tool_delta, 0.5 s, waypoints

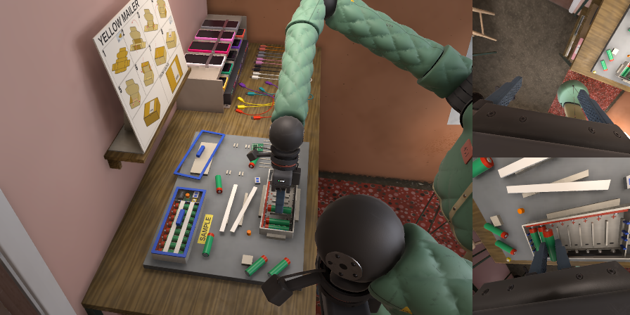R 103 798 693, -5 96 -28, 17 29 94, 17. L 121 540 245, 0 100 0, 4 0 100, 110. Camera 865, -1 67 74, 100 2 0

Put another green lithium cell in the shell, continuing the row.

R501504513500500500497 L500500500
